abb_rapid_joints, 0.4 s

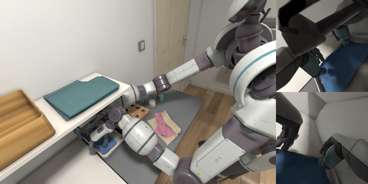R joints 75 4 -54 57 49 -38 -9, 913 189 56, 20 21 -96, 68 68 29, 23, tips 21 37 153, 30 80 155, 6 80 154. L joints 44 13 -21 99 -21 -94 59, 766 239 54, 10 11 -99, -69 -71 -15, 27, tips 21 -35 153, 30 -81 155, 6 -82 154. Torso joints 483. Base. Camera 351 606 755, 28 -78 -57, -96 -27 -9
T_ROB_R: MoveAbsJ [74.8,3.9,-54.1,56.9,49.0,-38.1,-8.7], vmax, fine, tool0;
T_ROB_R: g_MoveTo 22.8;
T_ROB_R: Set_thumb [21.1,36.6,153.2];
T_ROB_R: Set_index [29.9,79.9,154.7];
T_ROB_R: Set_middle [6.0,79.6,154.4];
T_ROB_L: MoveAbsJ [44.3,13.4,-21.1,99.2,-21.2,-93.9,59.3], vmax, fine, tool0;
T_ROB_L: g_MoveTo 26.6;
T_ROB_L: Set_thumb [21.0,-34.6,153.1];
T_ROB_L: Set_index [30.1,-81.5,154.6];
T_ROB_L: Set_middle [5.6,-81.7,154.5];
Set_torso [482.8];
Set_base [0.0,0.0,0.0];

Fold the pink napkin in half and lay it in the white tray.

T_ROB_R: MoveAbsJ [74.9,4.3,-55.0,57.2,49.4,-36.9,-8.2], vmax, fine, tool0;
T_ROB_R: g_MoveTo 30.1;
T_ROB_R: Set_thumb [21.2,32.3,153.2];
T_ROB_R: Set_index [29.9,83.1,154.7];
T_ROB_R: Set_middle [6.0,83.7,154.3];
T_ROB_L: MoveAbsJ [44.3,13.7,-21.3,99.4,-21.8,-93.6,59.4], vmax, fine, tool0;
T_ROB_L: g_MoveTo 30.3;
T_ROB_L: Set_thumb [21.0,-32.2,153.1];
T_ROB_L: Set_index [30.1,-82.1,154.6];
T_ROB_L: Set_middle [5.6,-82.6,154.5];
